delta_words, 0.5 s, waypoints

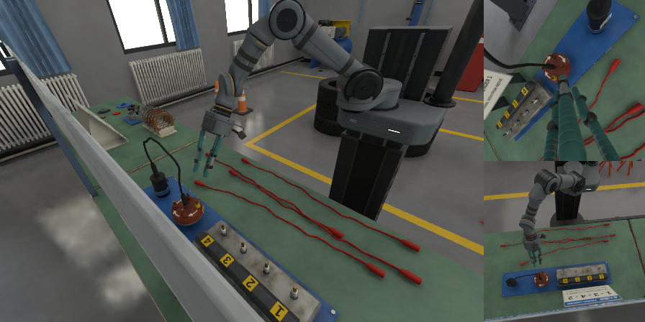R -165 449 600, -39 83 -39, -62 8 78, 32. Base. Camera 619, -4 57 82, 100 7 0

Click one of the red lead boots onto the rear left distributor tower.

R right 37 up 7 away 60 tipaway 27 ccw 21 tipleft 4 B500500500
